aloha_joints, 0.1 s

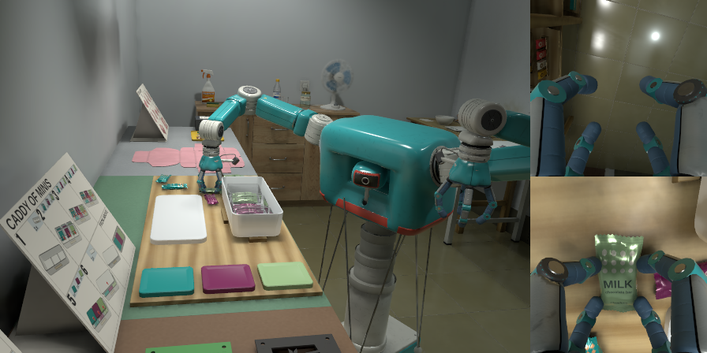R joints 96 88 -96 106 102 -74 21, 451 -413 809, 0 0 -100, 97 22 0, 47, tips 0 -30 123, 31 0 123, 0 31 123, -31 0 123. L joints 96 110 -65 116 -63 104 -116, 335 443 990, 0 0 -100, -85 -52 0, 57, tips 0 35 123, 35 0 123, 0 -35 123, -35 0 123. Torso joints 285. Base. Camera 1209 865 1323, -59 -75 -30, -80 60 5
[1.668, 1.917, -1.127, 2.030, -1.094, 1.809, -2.021, 0.45, 0.000, 0.035, 0.123, 0.035, 0.000, 0.123, 0.000, -0.035, 0.123, -0.035, 0.000, 0.123, 1.672, 1.536, -1.683, 1.848, 1.783, -1.283, 0.373, 0.37, 0.000, -0.030, 0.123, 0.031, 0.000, 0.123, 0.000, 0.031, 0.123, -0.031, 0.000, 0.123, 0.285, 0.000, 0.000, 0.000]

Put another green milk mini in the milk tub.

[1.668, 1.918, -1.128, 2.031, -1.094, 1.809, -2.022, 0.45, 0.000, 0.034, 0.123, 0.035, 0.000, 0.123, 0.000, -0.035, 0.124, -0.035, 0.000, 0.123, 1.706, 1.551, -1.658, 1.850, 1.805, -1.337, 0.371, 0.26, 0.000, -0.022, 0.120, 0.022, 0.000, 0.120, 0.000, 0.020, 0.119, -0.021, 0.000, 0.120, 0.285, 0.000, 0.000, 0.000]
